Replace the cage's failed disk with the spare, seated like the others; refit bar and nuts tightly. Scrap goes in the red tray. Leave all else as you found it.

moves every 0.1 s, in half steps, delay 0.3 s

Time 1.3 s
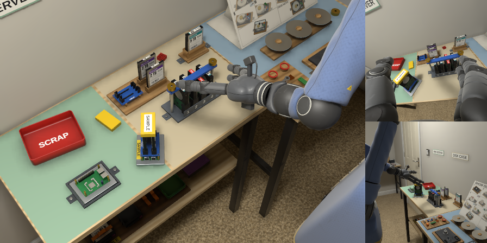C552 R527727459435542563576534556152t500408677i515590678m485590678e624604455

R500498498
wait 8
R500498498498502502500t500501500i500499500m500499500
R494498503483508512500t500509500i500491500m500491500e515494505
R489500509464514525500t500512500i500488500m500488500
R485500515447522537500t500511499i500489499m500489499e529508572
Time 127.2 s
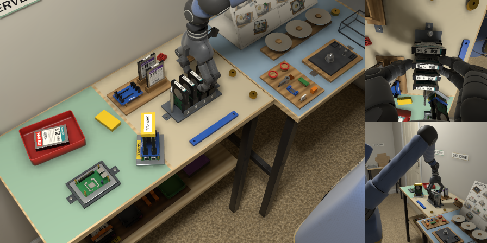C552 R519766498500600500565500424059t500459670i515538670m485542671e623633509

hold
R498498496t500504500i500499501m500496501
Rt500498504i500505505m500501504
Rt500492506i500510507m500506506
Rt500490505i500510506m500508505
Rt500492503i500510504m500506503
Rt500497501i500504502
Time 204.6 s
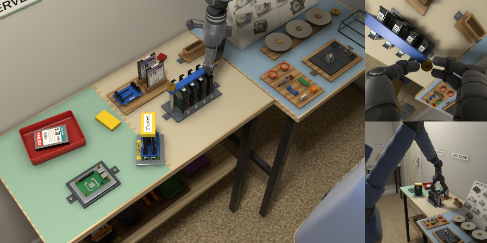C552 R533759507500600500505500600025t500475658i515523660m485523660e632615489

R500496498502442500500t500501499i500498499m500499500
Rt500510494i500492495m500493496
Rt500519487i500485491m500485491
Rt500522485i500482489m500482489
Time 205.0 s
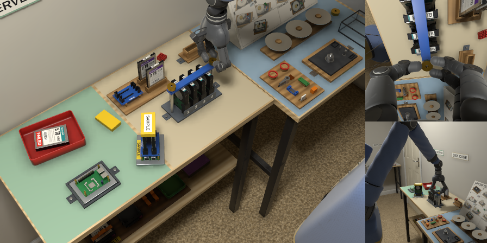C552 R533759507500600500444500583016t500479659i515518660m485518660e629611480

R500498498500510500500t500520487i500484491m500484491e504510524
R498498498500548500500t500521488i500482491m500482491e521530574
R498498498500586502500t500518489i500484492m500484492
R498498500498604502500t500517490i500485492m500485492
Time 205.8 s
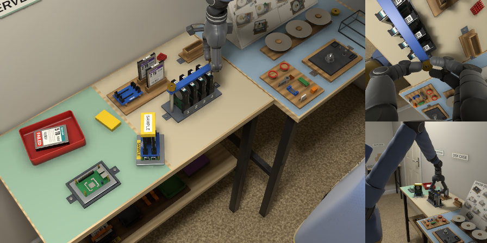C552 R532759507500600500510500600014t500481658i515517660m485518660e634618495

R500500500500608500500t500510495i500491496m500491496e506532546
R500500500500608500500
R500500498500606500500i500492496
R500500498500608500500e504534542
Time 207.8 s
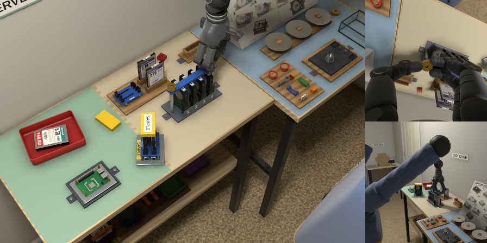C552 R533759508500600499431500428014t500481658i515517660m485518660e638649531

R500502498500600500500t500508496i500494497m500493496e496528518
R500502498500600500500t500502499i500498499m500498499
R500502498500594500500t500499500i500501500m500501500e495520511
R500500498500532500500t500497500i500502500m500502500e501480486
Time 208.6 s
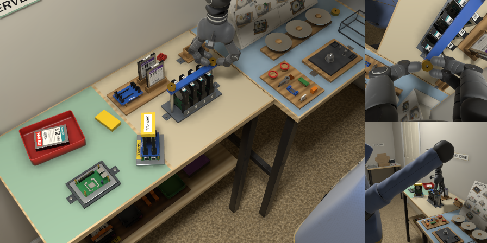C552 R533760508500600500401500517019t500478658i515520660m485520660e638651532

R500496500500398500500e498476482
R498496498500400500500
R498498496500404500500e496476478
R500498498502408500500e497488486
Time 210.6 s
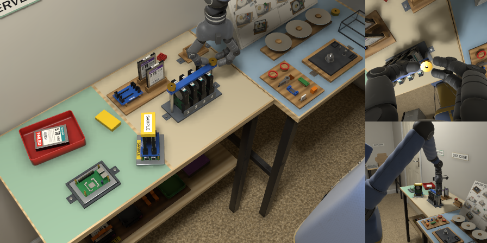C552 R532759508500600500592500538024t500476658i515523660m485523660e636623505

R502498496500394500500
R502496498500396500500
R500498498500394500500e484476453
R500498498500394500500t500506500i500495500m500495500
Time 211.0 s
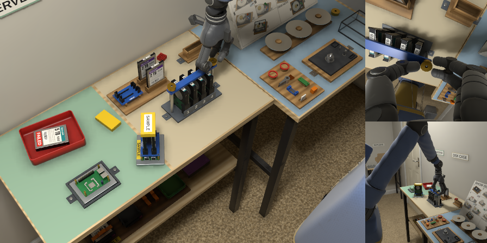C552 R533760507500600500538500592024t500476658i515523660m485523660e634618495

R500496496500392500500
R502496498500406500500t500500501i500495500m500495500
R502498500500446500500t500502498i500498499m500498499
R500498500500482502500t500512493i500491495m500491495
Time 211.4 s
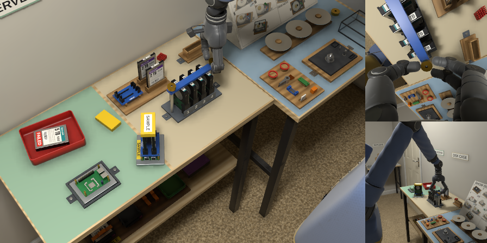C552 R533760507500600500462501593018t500479659i515520660m485519660e630613485

Rt500522486i500484490m500484491
R500496498500500500500t500518489i500486492m500487493
Rt500518489
Rt500518488i500485491m500486492
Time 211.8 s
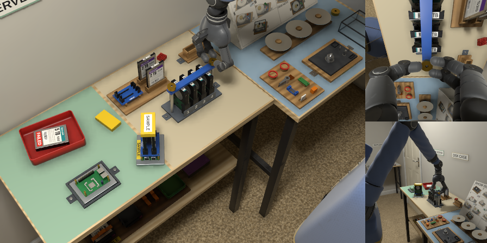C552 R533760508500600500441500581014t500480658i515518660m485517659e630612482

R498498498500514500500t500518489
R498498498500552500500t500517490i500486492m500487493e510518541
R498498498500590500500t500516490i500487492m500488493
R498498498500608500500t500515491i500487493m500489494
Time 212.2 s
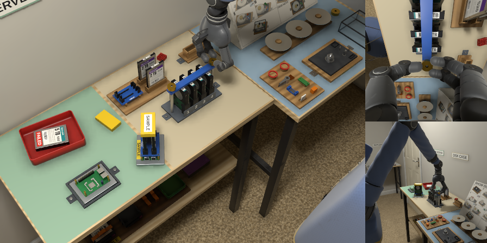C552 R533760507500600500443500582014t500481658i515518660m485517659e630612483

R498498498500608500500i500488493
R498498498500610500500t500514491
R498498500500610502500m500490494e509530551
R498498500500608502500
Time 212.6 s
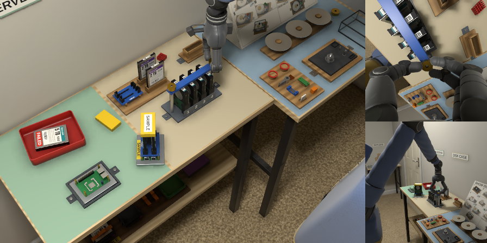C552 R533760507500600500509500600014t500480658i515518660m485517659e633617493

R498498500500608500500
R500498500500610500500e506534548
R500498500500608502500
R500498500500606502500e506532542
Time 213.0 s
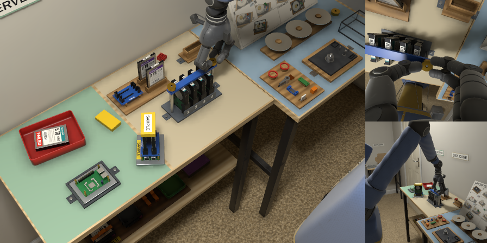C552 R532760507500600500577500564014t500480658i515518660m485517659e635623503

R500498500498604500500
R500498500500604500500
R502498500500604500500e504534538
R502498500500602502500
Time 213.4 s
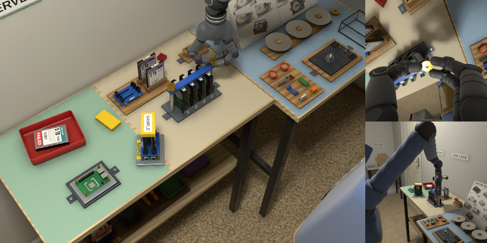C552 R532760508500600500600500492014t500480658i515518660m485517659e637629512

R502498500500602502500e503532534
R502498500500602500500
R502498498500604500500
R502498498500602500500e503534530
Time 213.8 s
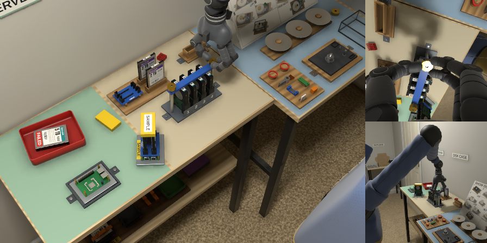C552 R532760508500600500567500426014t500481658i515518659m485517659e638635519

R502498498500602500500
R502498498500602500500e500530526
R502498496502602502500
R502498496502600500500
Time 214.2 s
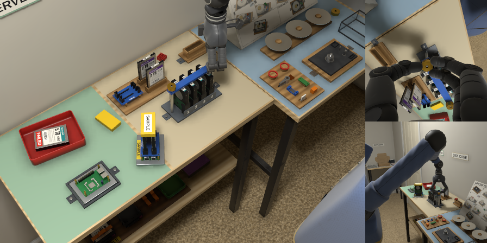C552 R532760508500600500498500400014t500481657i515518659m485518659e638642525

R502498496500602500500t500514492i500487493m500488494e498530522
R502498496500602500500
R502498496500602500500e498528518
R500500496500600500500
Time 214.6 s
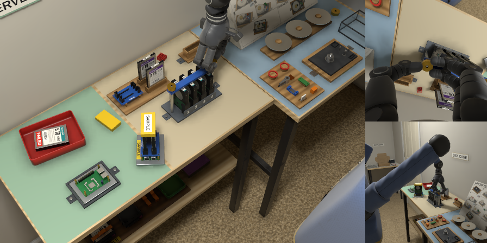C552 R533760508500600500431500428014t500481657i515518659m485518659e638648530

R500500496502598500500t500511494i500490494m500491495
R500500496502598500500t500504498i500496498m500497498e494526517
R500500496500596500500t500499500i500501500m500501500
R500500496500542500500t500498500i500502500m500502500e499484490
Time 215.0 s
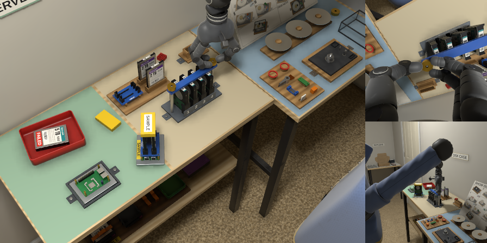C552 R533760508500600500400500493014t500481657i515518660m485518659e638653534

R500498498500466500500t500496500i500504500m500504500e501456470
R498494498500418500500
R500496500500402500500e502474482
R500500500500400500500t500499500
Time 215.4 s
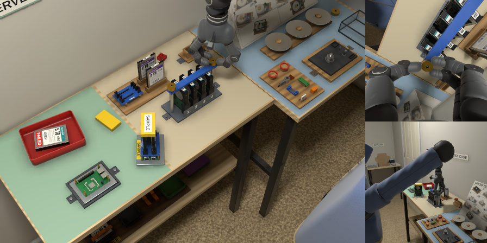C552 R533760508500600500402500521019t500478658i515520660m485520659e638650532

R500498498500400500500t500499501m500501501e498476480
R500498498500402498500
R498496498502404500500
R498496498500408500500
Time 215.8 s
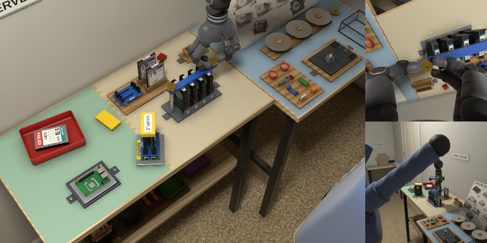C552 R533760508500600500413500451023t500476658i515522660m485522659e638645528

R500498498500412500500
R498498498500406500500
R500498496500400500500
R498498496500396500500e496476474
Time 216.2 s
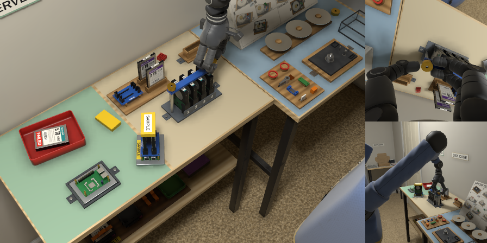C552 R533760508500600500463500407024t500475658i515522660m485523660e638641524

R498496496502396500500
R498496496502396500500
R500496498500398500500e495474472
R500498498500398500500
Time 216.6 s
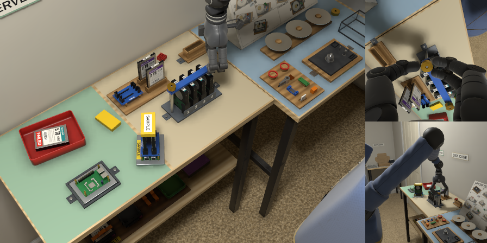C552 R532760508500600500536500407024t500475658i515522660m485523660e638635518

R500498496500398500500
R498498496500396500500e491472467
R498496498500396500500
R500496496502396500500
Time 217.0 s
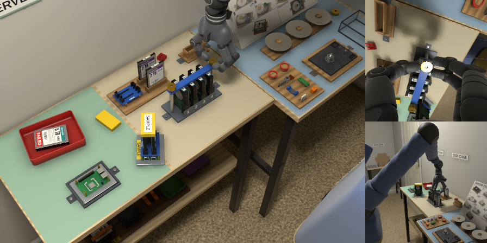C552 R532760508500600500590500456024t500475658i515522660m485523660e637629512

R502498496500396500500e492476463
R500496496500398500500
R500496496500394500500
R500498496500394500500e488476461
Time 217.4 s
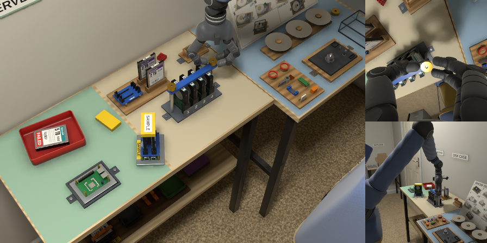C552 R532760508500600500595500531024t500475658i515522660m485523660e635623504

R502498496500394500500
R502498496500392500500t500502500i500499500m500498500
R502498498500392500500t500506500i500496500m500495500e484480455
R500498500500392500500
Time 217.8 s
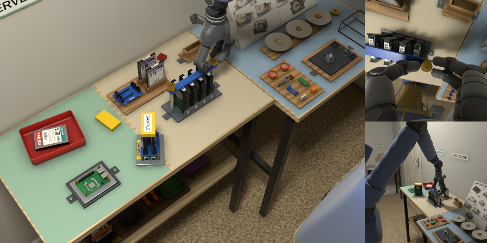C552 R532760508500600500546500589024t500475658i515522660m485523660e633617494

R500496498500420500500t500499500i500496501m500495500
R502496500500464500500t500504497i500497499m500496498
Rt500514491i500490494m500489494
R500498498t500522486i500484490m500484490
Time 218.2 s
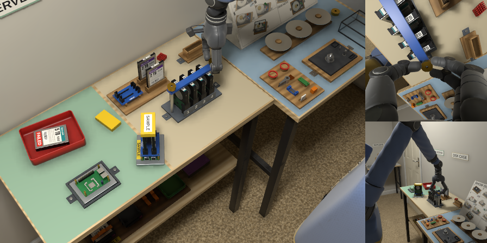C552 R533760507500600500475500597017t500478659i515519660m485518660e630613485

Rt500518490i500486492m500487493
R498496496500528500500t500519489i500485491m500486492e505514528
R498498496500570500500t500522487i500482490m500483491
R498498498500600502500t500518490i500484492m500485493
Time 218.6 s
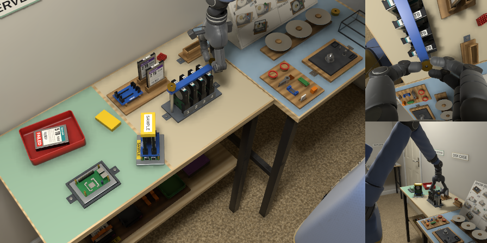C552 R533760508500600500472500596014t500480657i515518659m485516659e630612484

R496498498500608502500
R496498498500608500500t500516492i500486493m500487494
R496498498498610500500t500514492i500488493m500489494
R498500500498610502500t500512494i500489494m500490495e509532551
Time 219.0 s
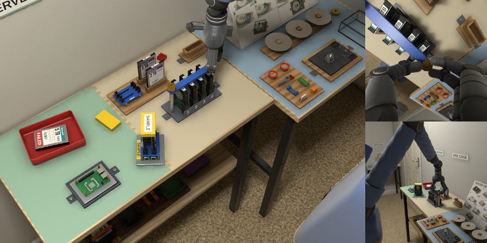C552 R533760507500600500533500594014t500481658i515518660m485516660e633617494

R498500500500606502500t500510494i500490494m500491495
R498500500500606500500t500509495i500491495m500492496
R498500500500604500500
R500500500500604500500t500509496e506534542
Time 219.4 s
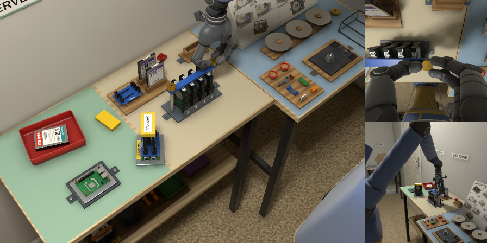C552 R532760507500600500590500543014t500481658i515518660m485517660e635623504

R500500500500606502500
R500500500500606502500t500510495e506534540
R500500500500606500500
R502500500500604500500
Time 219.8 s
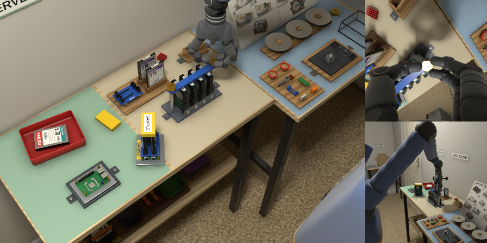C552 R532760508500600500595500470014t500480658i515518660m485517660e637629512

R502500500500604500500e503534536
R502500500500604500500
R502500498502604500500
R502500498502604500500i500490494m500491495e501532528
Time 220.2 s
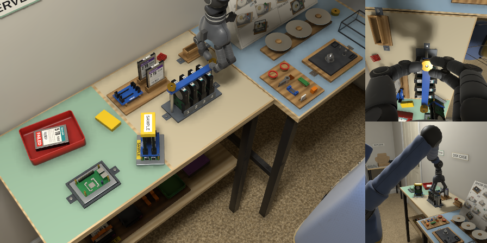C552 R532760508500600499548500412014t500480658i515518660m485517660e638636519

R502500498500604500500
R502500498500602500500e500532526
R502498498500600500500t500511495
R502498496502598500500i500489494m500490495e498528522
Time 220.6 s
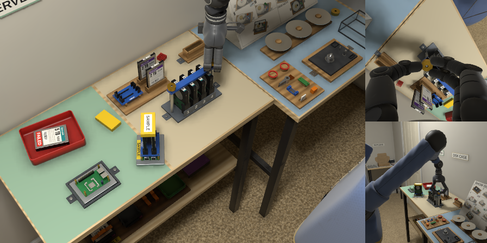C552 R532760508500600500474500403014t500480658i515518660m485517660e638642525

R502498496502598500500t500508496i500491495m500492496
R502500496500600500500e496528520
R500500496500598500500t500510495m500490495
R500500496500602500500t500512494i500489493m500488494
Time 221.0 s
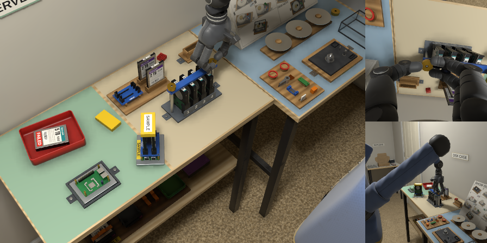C552 R533760508500600500417500445014t500481658i515518660m485518660e638648530

R500500496500602500500m500487494e496530518
R500500498500596500500
R498500498502566500500i500489493m500486493
R500500502500528500500i500491494m500484492
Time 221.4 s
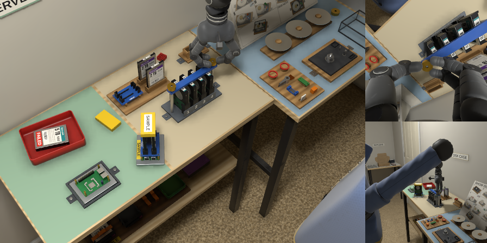C552 R533760508500600500401500513014t500481658i515517660m485519660e638653534

Ri500493495
hold
R500498498500500500500t500511495i500494496m500485493
hold
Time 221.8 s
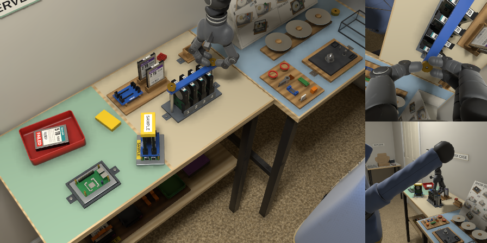C552 R533760507500600500409500541014t500481658i515514659m485520661e637655535

hold
hold
R500498498500500500500
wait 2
Ri500495496m500484492
hold
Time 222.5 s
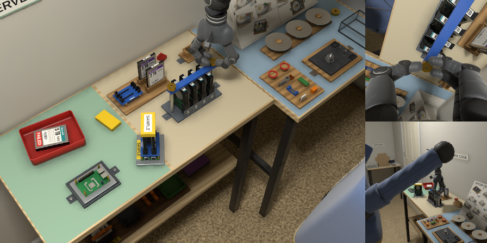C552 R533760507500600500408500540014t500481659i515514659m485520661e637655535

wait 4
Rt500507497i500497498m500490495
Rt500501500i500499500m500498500
Rt500499500i500501500m500501500
Rt500497500i500503500m500503500
Rt500497500i500503500
Rm500502500
Ri500502500m500501500
Rm500499500
Rm500499500
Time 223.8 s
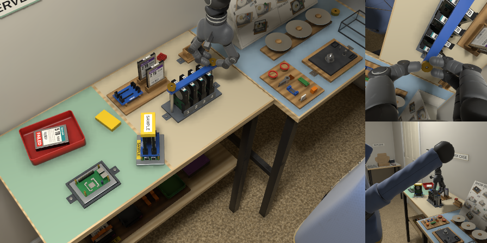C552 R533760507500600500409500540020t500477659i515517659m485523661e637655535

Ri500502501
Rt500501500i500502501m500499500
Ri500502501m500499499
hold
R500490496500494500500t500495500i500506500m500504499e499492494
R498474498500482500500t500495500e506464477
R494462497500462500500e505446463
R485462485500434500500t500499500e492450461
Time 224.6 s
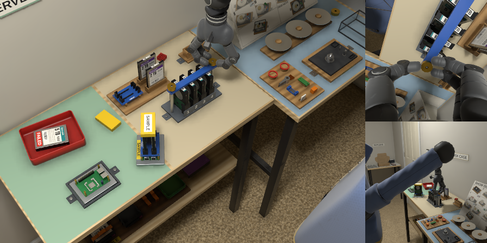C552 R533760507500600500408500540021t500477659i515520660m485522660e637655534

R474472476500412500500e478462462
R465482471500402500500e468468461
R461488468500402500500e464472457
R456490462500400500500
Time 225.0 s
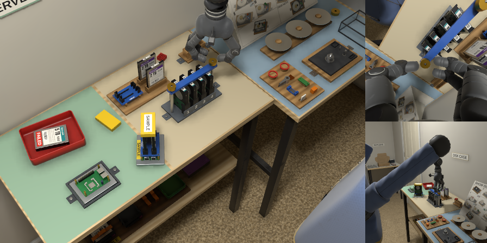C552 R530753506500600500400500504030t500473659i515525660m485526660e636644526

R456492460502402500500
R456494460500404500500e457490466
R456498462500408500500
R454498462500406500500
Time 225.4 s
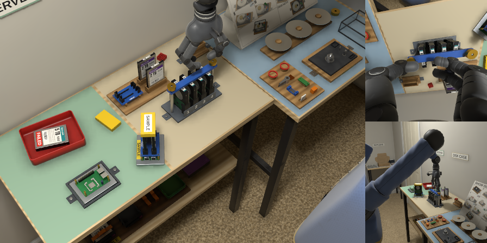C552 R522751499500600500422500437030t500473659i515526660m485526660e628637516

R452498460500402500500e457480448
R454500458500402502500e459478444
R456502460500402502500e463480443
R460506464500400502500e463484447
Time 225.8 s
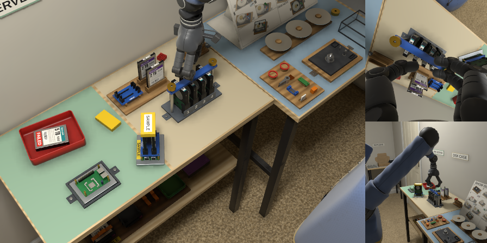C552 R512751491501600500482500402030t500473659i515526660m485526660e618634506

R465514469500404500500e465488451
R474518478500416500500
R485524485500434500500
R495528492500464502500
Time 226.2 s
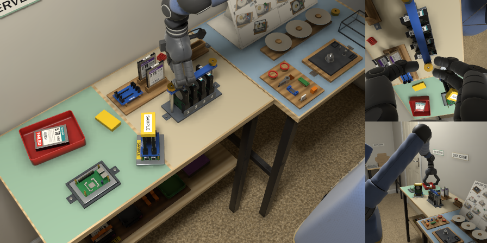C552 R503752483500600500552500414030t500473659i515526660m485526660e610629493

R500530498500488502500t500506500i500495500m500495500
R502518500
Rt500505500i500495500m500495500
R500498496t500498500i500495500m500495500
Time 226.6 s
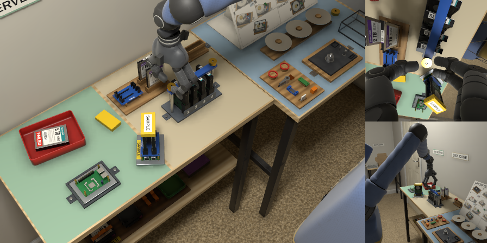C552 R501758481500600500580500441030t500473659i515525660m485526660e607630491

Ri500495500m500495500
Rt500502498i500498499m500498499
Rt500513493i500492495m500492495
Rt500515492i500490494m500491494
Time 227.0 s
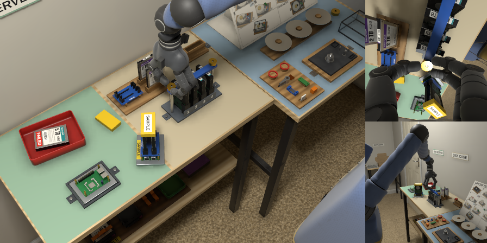C552 R501760481500600500581500441020t500477659i515519660m485519660e607631492

Rt500513493i500489494m500490495
Rt500515492i500486493m500488494
hold
Rt500517491i500484492m500486493
